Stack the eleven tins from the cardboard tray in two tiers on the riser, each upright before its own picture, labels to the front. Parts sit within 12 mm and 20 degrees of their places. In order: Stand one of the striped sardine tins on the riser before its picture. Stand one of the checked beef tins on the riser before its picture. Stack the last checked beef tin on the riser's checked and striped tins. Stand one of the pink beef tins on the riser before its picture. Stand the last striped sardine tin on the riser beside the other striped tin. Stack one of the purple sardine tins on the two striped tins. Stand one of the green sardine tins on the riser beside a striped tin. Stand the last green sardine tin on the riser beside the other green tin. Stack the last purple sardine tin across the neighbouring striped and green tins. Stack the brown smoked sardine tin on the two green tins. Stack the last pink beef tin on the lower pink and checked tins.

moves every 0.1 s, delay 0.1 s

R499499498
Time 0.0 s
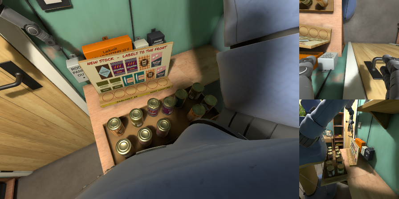C557 R404551326500600500410500457152t500408677i515590678m485590678e511447352

B499502498
B498506491
R499499498 B496511483
B493517474
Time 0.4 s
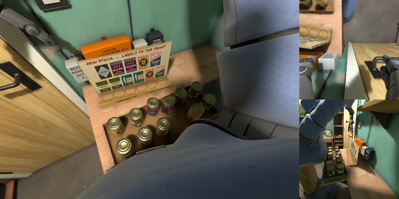C557 R404551326500600500410500457152t500408677i515590678m485590678e510447352

B491523466
B489528459
B487533451
B486537445
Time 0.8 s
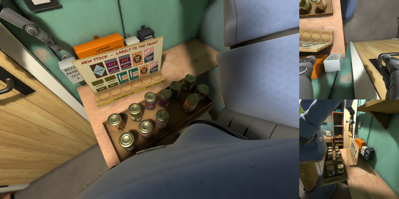C557 R403551326500600500410500457152t500408677i515590678m485590678e509447353

R500499499 B486541439
B484545433
B483549428
B482551425
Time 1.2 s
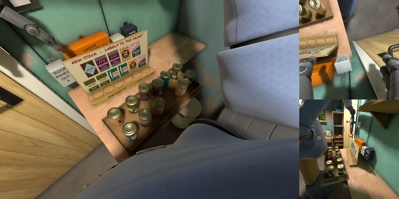C557 R404551326500600500410500457152t500408677i515590678m485590678e511447351

B482552423
B482554420
B482554420
B481555419
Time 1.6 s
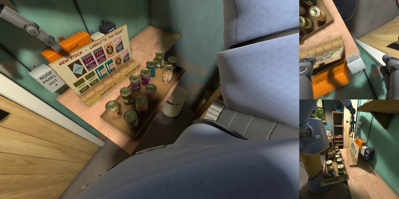C557 R404551326500600500410500457152t500408677i515590678m485590678e509447354

B481553422
B482552424
B483550427
B483548429
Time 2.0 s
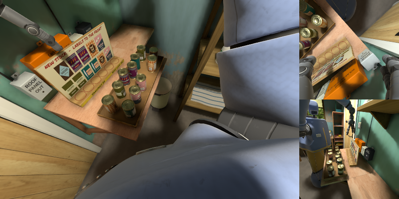C557 R404551326500600500410500457152t500408677i515590678m485590678e509447355

B484545434
B486540441
B487537446
B488532452
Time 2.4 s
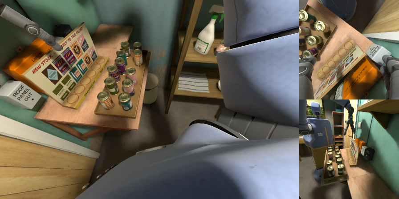C557 R404551326500600500410500457152t500408677i515590678m485590678e510447354

B490527459
B492521468
B493516477
B495511484
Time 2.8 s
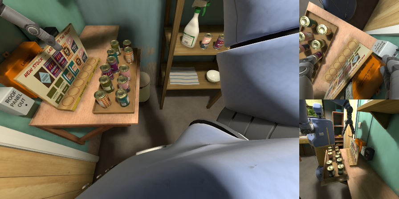C557 R404551326500600500410500457152t500408677i515590678m485590678e511447353

hold
hold
hold
hold
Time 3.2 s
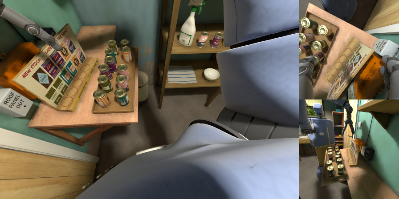C557 R404552326500600500410500457152t500408677i515590678m485590678e511447352

hold
hold
hold
hold
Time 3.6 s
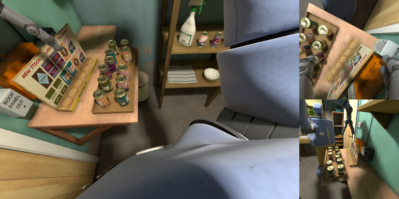C557 R404551326500600500410500457152t500408677i515590678m485590678e511447352

R504500507500499500500t500502500i500498500m500498500
R509501517500496500500t500511500i500489500m500489500
R513504525501490500500t500512500i500488500m500488500
R516508531502483501500t500510499i500489499m500489499
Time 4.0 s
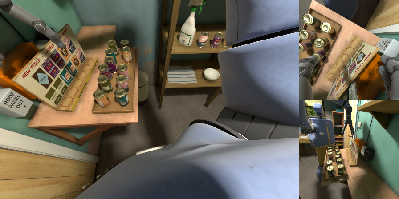C557 R407552332500600500412500452145t500416677i515583679m485583679e514447353

R518513535502473502500t500508499i500490499m500490499e525501510
R521518539503465502500t500506500i500489500m500489500e528502510
R521519540503461503500t500506500i500488500m500488500e530505512
R520520539502459503500t500507500i500488500m500488500e531507514
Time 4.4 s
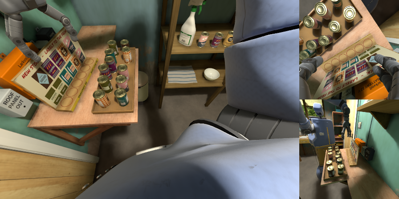C557 R415559349496600502442500418121t500426677i515569678m485569678e525448357

R519520537502460503500t500507500i500488500m500488500e529509514
R519520537502461504500t500508500i500488500m500488500e528510514
R519519536501460504500t500508500i500488500m500488500e528511514
R518519536500460504500t500509500i500488500m500488500e524512513
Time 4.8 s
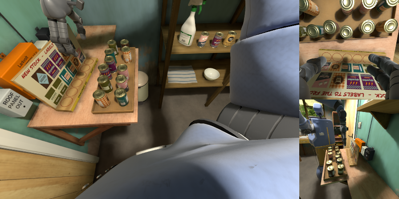C557 R424569366490600500501500400097t500435677i515554678m485554678e538451363

R517519535500462503500t500510500i500488500m500488500e519512512
R517518534500463503500t500510500i500489500m500489500e514511510
R516518533499463503500t500509500i500495500m500495500e508509508
R517519533498463503500t500511500i500496500m500496500e501508507
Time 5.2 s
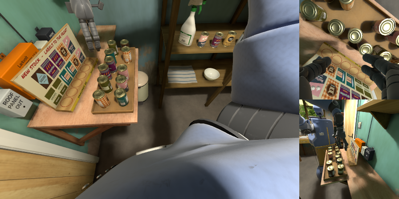C557 R431577382488599491557500418071t500447677i515540678m485540678e547456368

R516518532498464502500t500512500e497512510
R514517530499467502500t500501500e497524519
R511516525499473502500t500506499i500493499m500493499e498529522
R508514516499482501500t500502500i500499500m500499500e497525518
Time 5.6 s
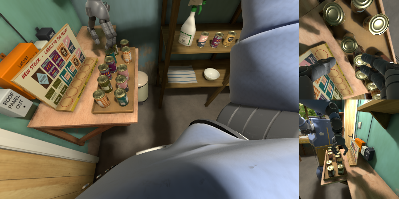C557 R438586397492598482591500458060t500456677i515538678m485538678e547462373

R505509507500489500500t500509499i500495499m500495499e496518512
R501503501t500502500i500503500m500503500
Rt500501500
hold
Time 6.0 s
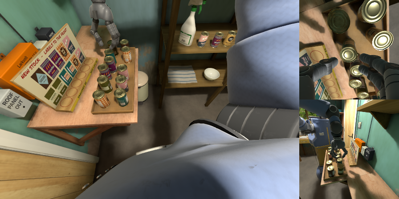C557 R440590400494598480596500471051t500462676i515535677m485535677e547469378

hold
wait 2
R499498498
R499497497
hold
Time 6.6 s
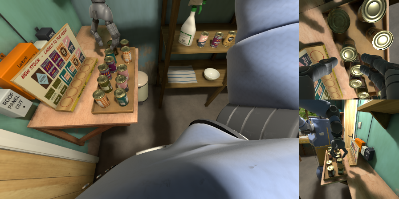C557 R440590400494598480596500471054t500461676i515537678m485537678e546469378

hold
hold
R499505501500498500500e496508505
R498510502500497500500e495514509
R498513501500498500500e496517511
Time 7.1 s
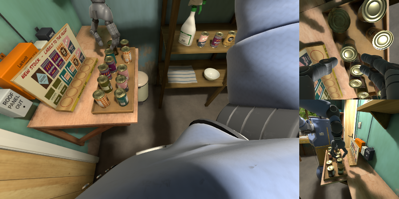C557 R440590400494598480596500472054t500461676i515537678m485537678e546470378

R499512499500499500500e498517510
R500511498e499514508
R500511498e498511506
R500510499e497509505
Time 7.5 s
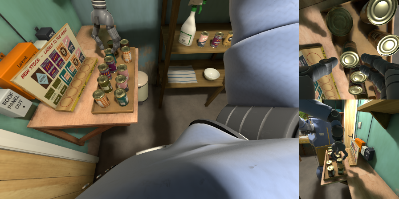C557 R440596400495598480597500474054t500461676i515537678m485537678e546475382

R500510499e497508505
Re497506504
R500501498
hold
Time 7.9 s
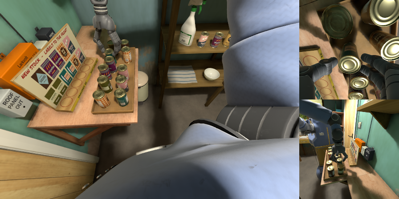C557 R440601401495598480597500474054t500461676i515537678m485537678e545478383

hold
R499498499t500504500i500497500m500497500
Ri500496500m500496500
Rt500505500
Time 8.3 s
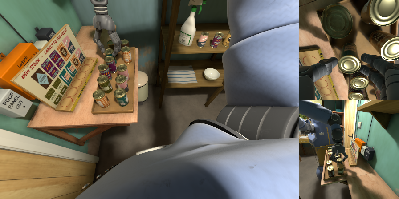C557 R440601400494598480597500474052t500462676i515537678m485537678e545478383

Rt500499500i500496500m500496500
Rt500499500i500496500m500501500
Rt500501500i500501500m500501500
Rt500510498i500497499m500496499
Rt500517496i500491498m500489498
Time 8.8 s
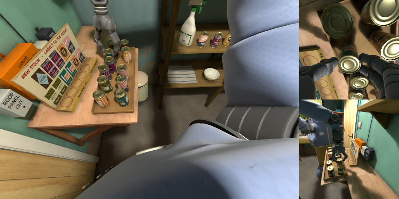C557 R440601400494598480597500474048t500463677i515533678m485535678e545478383

Rt500520494i500485496m500484496
hold
Rt500519494i500485496m500484496
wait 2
R499489499
R498480498500501500500
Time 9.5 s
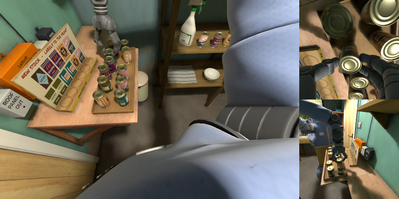C557 R440601400494598480597500474044t500467676i515533677m485534678e545478383

R490476492501507500500
R480477486501514500500
R470481477500522500500
R465486470500528500500
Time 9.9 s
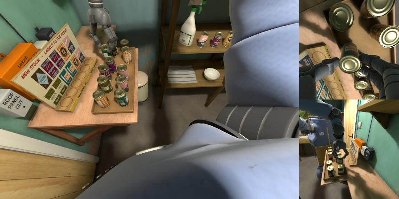C557 R435592398492598481593501464044t500467676i515533677m485534678e545475382

R464488465500529500500e489508504
R465488461500530500500e487506502
R467489461500529500500e485506502
R469492461499528500500e481507502
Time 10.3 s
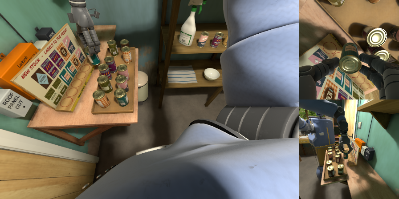C557 R420587383485598487568501427044t500467676i515533677m485534678e541477383

R472499467499524500500e480508503
R477506475499518501500e481510503
R484511485500510501500
R491513493500504500500
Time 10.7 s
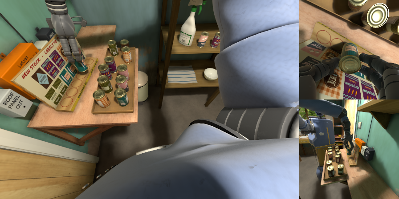C557 R407586369481598492538500407044t500467676i515533677m485534678e532480383

R496508497
hold
R500498498500500501500
hold
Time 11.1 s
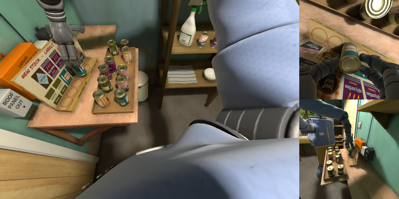C557 R405591368481598493534500406044t500467676i515533677m485534678e529482384

R499499499500501500500
R498503499500502500500
R496508498500502500500
R497509498500502500500
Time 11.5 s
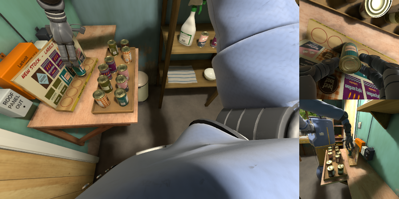C557 R405591368480598493533500405044t500467676i515533677m485534678e529483384

R498507498
R499505499500501500500
R499504499
R499502498
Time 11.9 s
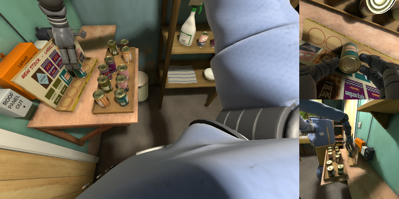C557 R404595368480598493530500405044t500467676i515533677m485534678e527486385

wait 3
Rt500509498i500492499m500492499
Rt500499500i500499500m500499500
Rt500499500i500501500m500501500
R500501499t500498500i500503500m500503500
Rt500498500i500503500m500503500
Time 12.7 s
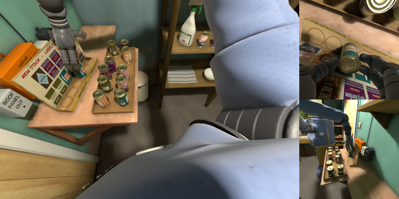C557 R404596367480598493530500405047t500465676i515534678m485535678e527486386

hold
Rt500498500
Rt500498500i500501500m500499500
Rm500499500
Ri500501500m500500501
Rm500501500
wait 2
R501489499
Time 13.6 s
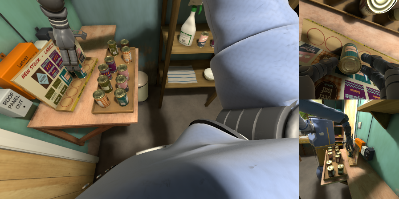C557 R404596368480598493530500405053t500462676i515537678m485538678e527486386

R504479499501501500500
R508472496501506498500e506483492
R512471491501513496500e503480490
R516480483501525492500e495483490
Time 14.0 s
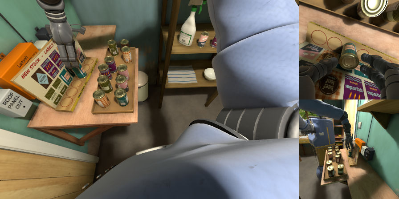C557 R406589367481598495526500404053t500462676i515537678m485538678e530481383

R520492477500535489500e486489491
R521498474499539488500e483487489
R521500473497539488500e483478483
R521502473495540489500e487475481
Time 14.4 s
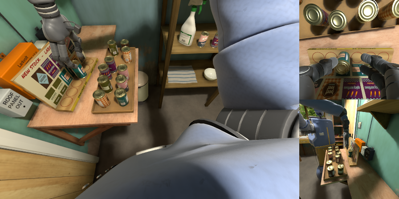C557 R415584359493600501479500402053t500462676i515537678m485538678e526474379

R521503474494540489500e494491492
R522503476492540490500e503510507
R523504476490540491500e513509509
R523504475489540493500e524513514
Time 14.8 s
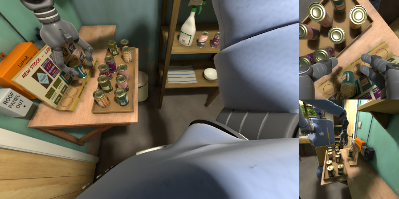C557 R425585348507599492426500433053t500462676i515537678m485538678e524470376

R523504474489540495500e535529524
R523504475488540497500e547542530
R524505475488540499500e557548530
R523506476488537500500e561549526
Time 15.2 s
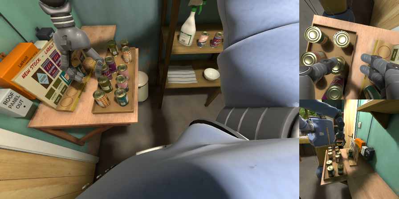C557 R435587337503596473401500488053t500462676i515537678m485538678e540480384

R521506476489535502500
R515507482492526502500e548547516
R510507488494517502500
R504505493496508501500
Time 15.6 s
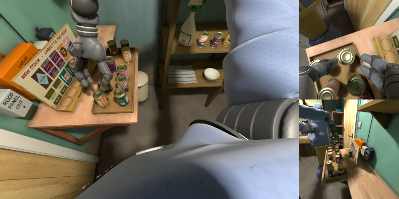C557 R443590327484591463408499538053t500462676i515537678m485538678e562499393

hold
hold
R499499499500500500500
R500500499
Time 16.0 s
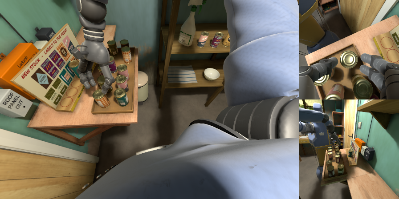C557 R445591326480590461411500545053t500462676i515537678m485538678e566504394

R500506498
R499513498
R499515499
R499515499
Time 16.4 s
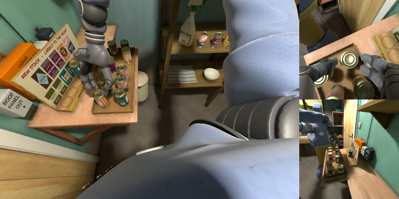C557 R445594326480590461411500545053t500462676i515537678m485538678e566506395

R500514498
R500512498
R500507499
hold
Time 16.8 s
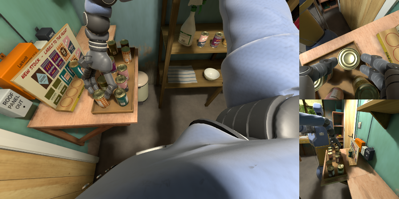C557 R445601326480590461411500545053t500462676i515537678m485538678e565510396

hold
hold
Rt500504500i500496500m500495500
hold
Rt500504500i500496500
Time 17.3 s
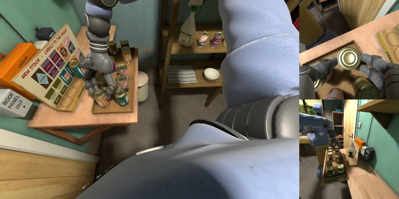C557 R445601326480590461411500545052t500462676i515536678m485537678e565511396

Rt500499500i500501500m500495500
hold
Rm500496500
Rm500496500
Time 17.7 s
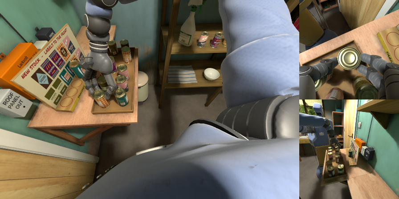C557 R445601326480590461411500545048t500463676i515536678m485531678e565511396

Rm500496500
Rm500496500
Rm500496500
Rm500499500
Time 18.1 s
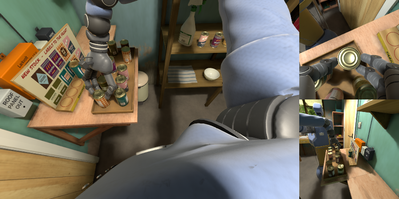C557 R445601326480590461411500545046t500463676i515536678m485527678e565511396

Rt500508498i500494499m500495498
Rt500516497i500489498m500490497
Rt500520495i500485497m500486496
Rt500518495m500487496
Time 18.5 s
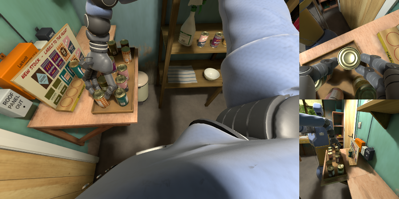C557 R445601326480590461411500545042t500465676i515534678m485525677e565511396

Rt500519494i500484496m500485495
hold
Rt500518495i500484496m500485496
hold
R500494498
R500484498e504490496
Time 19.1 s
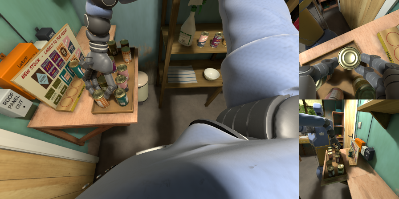C557 R445601326480590461411500545040t500466676i515534678m485524678e565510396

R494477503500502500500e505487496
R485475511500505501500e502491497
R476477520499509501500e499495498
R470480529499512501500e497497499
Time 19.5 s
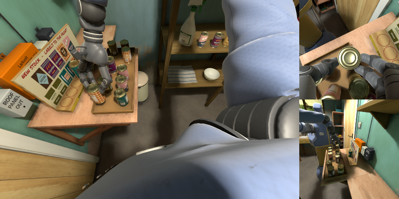C557 R440592330477590462413499550040t500466676i515534678m485524678e565506395

R471483537500512501500e498498500
R476485543501513501500e501497499
R483488545501513500500e503498499
R488490547502512499500e504498499
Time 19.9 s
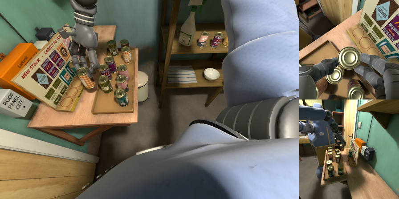C557 R429585347470589466424499565040t500466676i515534678m485524678e563503394

R489493549502512499500e502498499
R487496550502514499500e499500500
R483499548502515499500e494501501
R479502543502515499500e488503502
